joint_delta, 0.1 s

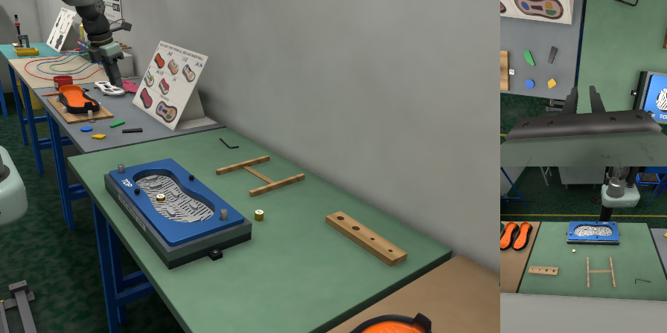R joints -56 15 -29 113 4 40 16, 469 235 228, 24 4 -97, 18 -98 0, 22. Torso joints 519. Base. Camera 44 -1019 538, 55 72 -42, 81 -59 4

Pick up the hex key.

R637556568404570607204500
